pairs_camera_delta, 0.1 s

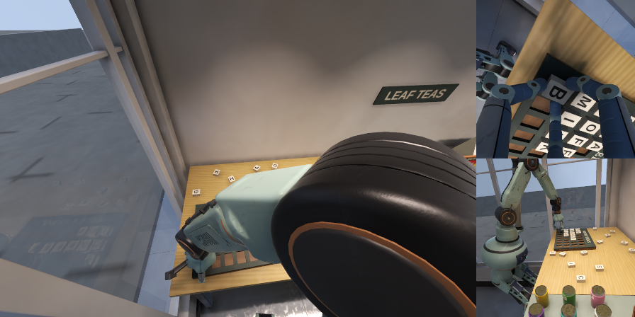R -121 356 542, -11 72 68, -16 -69 70, 30, tips 0 -22 146, 21 12 146, -20 11 146. Base. Camera 671, 0 -75 -66

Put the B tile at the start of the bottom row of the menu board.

position x=+1 y=+3 z=+1 rotation rx=+0.1 ry=-0.1 rz=+0.2 grip=-15 thumb thumb_x=+0 thumb_y=+6 thumb_z=-3 index index_x=-10 index_y=-5 index_z=-4 middle middle_x=+11 middle_y=-3 middle_z=-4 | base forward=+0 left=+0 turn_left=+0.0
